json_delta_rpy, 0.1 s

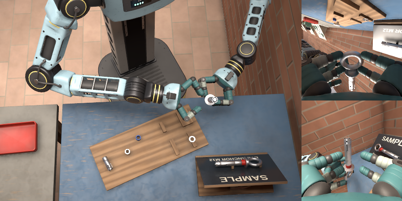R 466 11 214, 57 82 -7, 76 -56 -33, 33, tips 19 -25 109, 19 25 109, -19 24 109, -19 -24 109. L 453 40 139, 39 -90 -18, 89 42 -19, 33, tips 19 25 110, 19 -24 110, -19 -21 110, -19 21 109. Base. Camera 708 -297 1228, -30 15 -94, 44 90 0

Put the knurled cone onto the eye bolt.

{"right": {"position": {"x": 1.1, "y": -20.4, "z": -8.9}, "rotation": {"roll": -4.2, "pitch": 3.7, "yaw": -0.2}}, "left": {"grip": 0.16}}
